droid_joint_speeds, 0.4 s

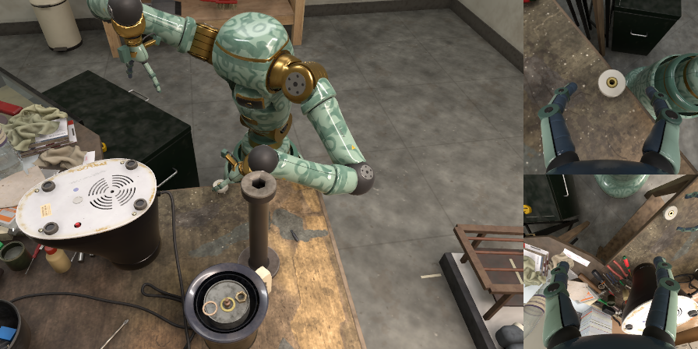R joints 137 40 -88 106 124 -105 -19, 352 -104 268, 0 0 -100, 0 100 0, 83, tips 0 -50 96, 0 49 97. L joints 33 55 -20 132 92 -80 57, 332 108 54, 4 -67 -74, -100 -7 0, 70, tips 0 42 97, 0 -39 97. Torso joints 186. Camera 819 583 776, -56 -41 -72, -60 80 1

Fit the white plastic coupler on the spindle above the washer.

[0.00, 0.00, 0.00, 0.00, 0.00, 0.00, 0.00, 0.00, 0.000, 0.000, 0.000, 0.000, 0.000, 0.000, -0.10, -0.11, -0.16, -0.05, -0.24, 0.10, -0.06, 0.37, 0.000, -0.004, 0.003, 0.000, 0.029, 0.001, 0.000]
